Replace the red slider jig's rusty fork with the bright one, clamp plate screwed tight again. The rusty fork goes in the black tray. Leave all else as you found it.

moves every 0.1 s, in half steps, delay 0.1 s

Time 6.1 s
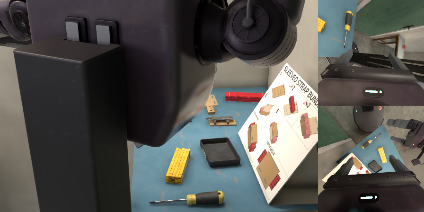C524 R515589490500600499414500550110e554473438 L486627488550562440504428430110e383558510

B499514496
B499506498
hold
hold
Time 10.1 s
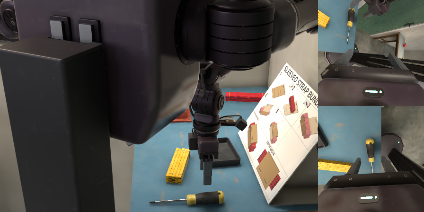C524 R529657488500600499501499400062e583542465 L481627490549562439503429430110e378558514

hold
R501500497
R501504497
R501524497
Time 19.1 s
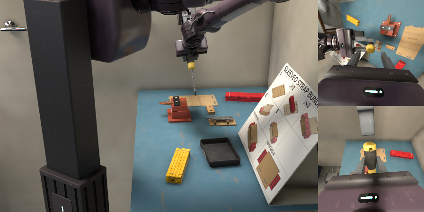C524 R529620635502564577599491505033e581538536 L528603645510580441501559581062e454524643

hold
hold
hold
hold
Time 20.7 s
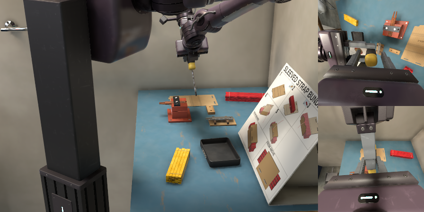C524 R530620635502564577599491505033e581538536 L530618633510580441502559581062e454533645

hold
L496498500502500499460
L496498498502500499460
L496498498500500500460
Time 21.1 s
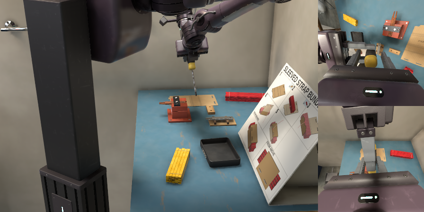C524 R530620635502564577599491505033e581538536 L530618633510581442502558581062e453533645

hold
L496498498500500500460
L496500498500500500468
hold
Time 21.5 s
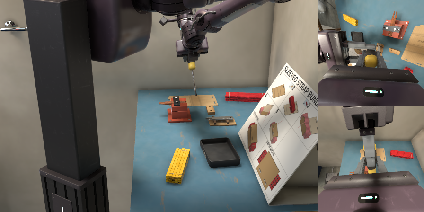C524 R530620635502564577599491505033e581538536 L530618633510581442502558581029e453533645

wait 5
L495498499
L492498498
L490500499
L492500498
hold
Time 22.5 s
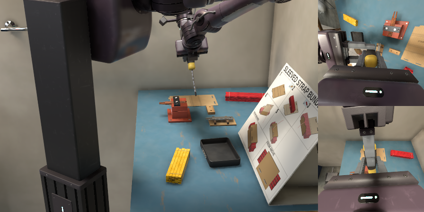C524 R529620635502564577599491505033e581538536 L529618633510581442501558581029e453533645

hold
R502498499500500500529
hold
hold
hold
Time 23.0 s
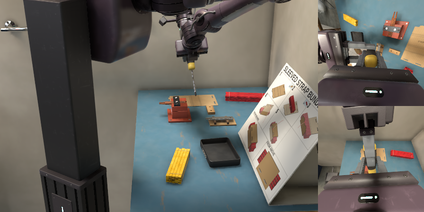C524 R529620635502564577599491505033e581538536 L529618633510581442501559581029e453533645

hold
hold
hold
hold
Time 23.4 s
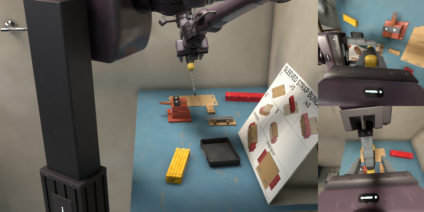C524 R530620635502564577599491505062e581538536 L529618633509581442502558581029e453533645

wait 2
R496486481
R496472465500500500478
R497464453498500501500
R499470447495500503500e507494445 L493498497502500499500
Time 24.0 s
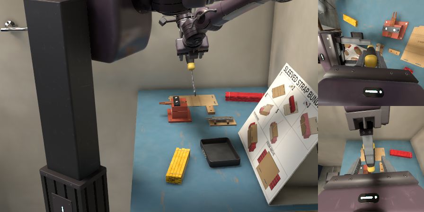C524 R530617631502564577599491505062e582537532 L529618633510581442502558581029e453533645

R506508459484500507500e503508466 L487498501508510493500
R514548477471500515500 L476500507513524487500
R518566487466498518500 L466502513522536482500
R518568487466498518500 L459502517527542479500
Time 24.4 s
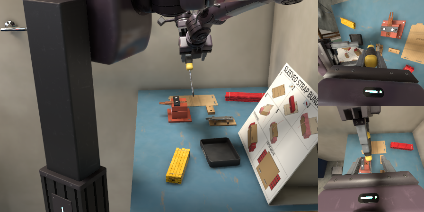C524 R531618622497573569600499506062e582537524 L527618633509584446512553584029e451531646

R516566484466498518500 L457500514530548480500
R517564481466498518500 L456500512531550482500
R518564480466498518500 L456500512530552484500
R517564481466498518500e492510549 L461498512528554488500
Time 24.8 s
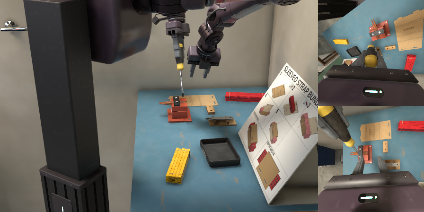C524 R536634620484586548599515506040e582539529 L518619637506593463549529582029e444521648

R516558484469498518500e491510552 L475488505527554491500
R513552487472498516500 L491480496528554493500
R510538489480498510500 L499472487527554495500
R507524491487500505500 L504470484527552498500
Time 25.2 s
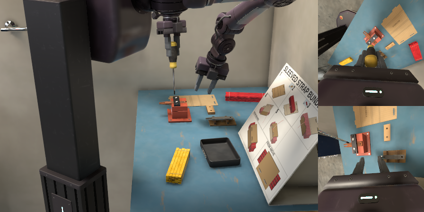C524 R540647616471592526595530502040e580541538 L513617639503598483581508558029e444511644

R502510492493500504500 L504486484522544501500
R498502497 L502508487514532501500
L500524496507516500500
R497498502 L497530499502504499500
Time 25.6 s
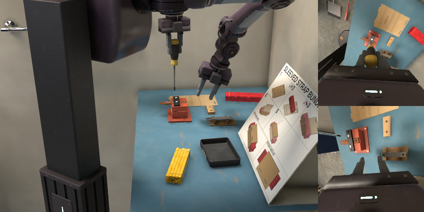C524 R541651615467592520594533501040e579543541 L515615636500600499596500529029e449504637

L497520502
hold
L496498498
hold
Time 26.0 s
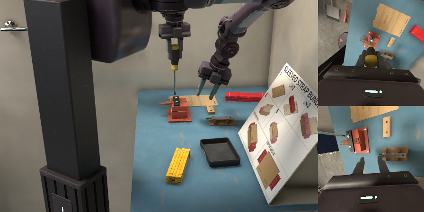C524 R541651615468592520594533501040e579543541 L515619636500600500596500527029e451506637

hold
hold
L498498501
hold
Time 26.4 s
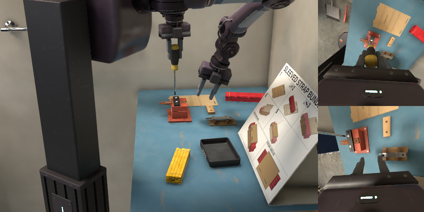C524 R541651615468592520594533501040e579543541 L515619636500600500596500527029e451506637

hold
hold
L500506500e508516505
L503512501e510524508
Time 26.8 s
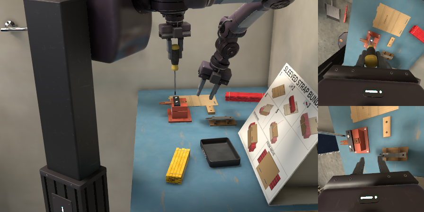C524 R541651615468592520594533501040e579543541 L515619636500600500596500527029e451506637

L502510499e507522508
L499506498e504518507
L497506499e503514505
L496508500500494500500
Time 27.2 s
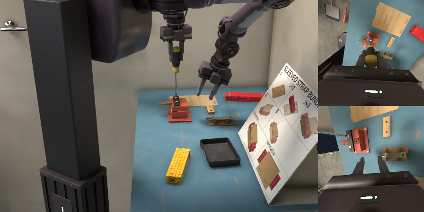C524 R541651615468592520594533501040e579543541 L516622636500600500596500527029e452510639

L496506500502458499500
L496506500502416499500
L497506502500394500500
L495506503500386500500
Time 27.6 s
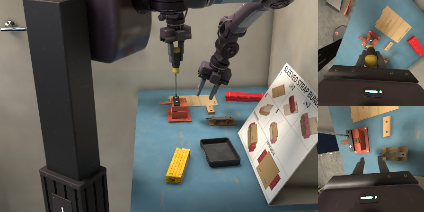C524 R541651615468592520594533501040e579543541 L516622636500600500583500556029e451513641

L494506501500384500500
L493506500502382499500
L495506499502382499500e497534511
L496504500500382500500e500520504
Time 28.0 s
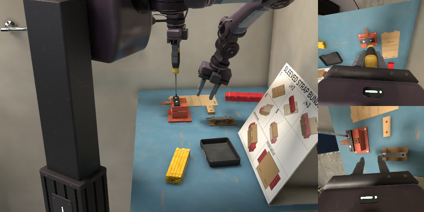C524 R541651615468592520594533501040e579543541 L516622636500600500509500600029e448521646

L496504500500382500500
L495504499501384502500
L496502500500384500500e502520503
L496502500500382500500e506506499
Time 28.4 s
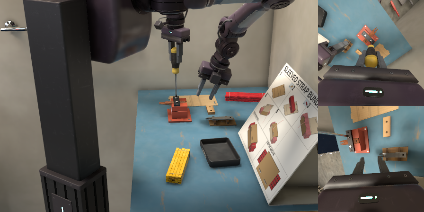C524 R541651615468592520594533501040e579543541 L516622636500600500428500569029e447526647

L495502499500382500500e505498497
L496502498500384500500e503500498
L496502498501384502500e510506497
L497502499501382502500e506508499
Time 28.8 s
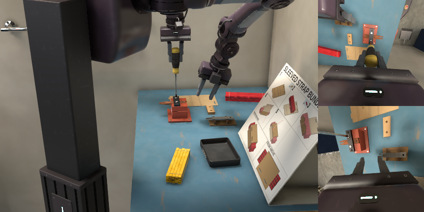C524 R541651615468592520594533501040e579543541 L515622636500600500401500486029e447526648

L497502499500382500500e502500499
L496502500500384500500e503500498
L497502499500384500500e506506499
L497502499500384500500e502500499
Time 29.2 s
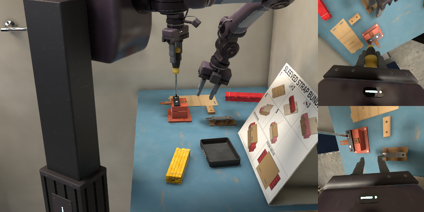C524 R541651615468592520594533501040e579543541 L516622636500600499449499414029e447526647

L497502499500388500500e503502498
L497502499502402499500e504510500
L497502499502440499500
L496502500e503500498
